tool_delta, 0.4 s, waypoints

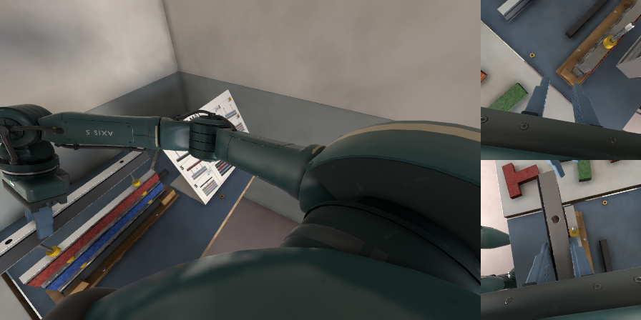R -401 344 151, -23 87 -44, -88 1 48, 27. L -515 401 23, -2 86 51, 100 0 4, 34. Base. Camera 605, 0 71 70, 100 0 0

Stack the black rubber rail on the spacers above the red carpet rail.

R491524505500499500474 L500500500499499499500 B500500500
